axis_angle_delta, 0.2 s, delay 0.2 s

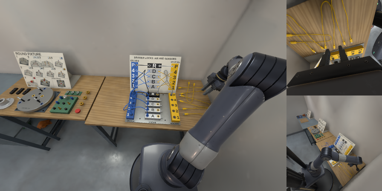R 487 -233 157, 0 29 -96, -100 -1 -1, 30. Base. Camera 17 157 663, 63 4 -78, 6 -100 0

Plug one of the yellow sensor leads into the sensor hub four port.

position: -2.7 3.5 -3.6; rotation: -0.92 0.01 0.40 8.2
